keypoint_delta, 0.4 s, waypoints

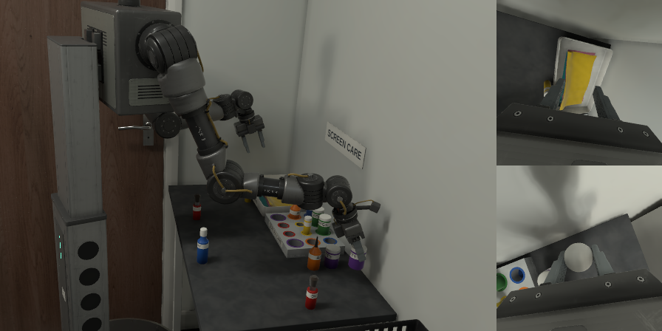R 374 692 1220, 42 91 3, 9 0 -100, 45. L 73 598 1850, 33 94 9, 91 -35 23, 55. Base. Camera 797, 3 34 94, 100 -7 0

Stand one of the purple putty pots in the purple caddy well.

R492448514499499497500499507 L500500500 B500500500
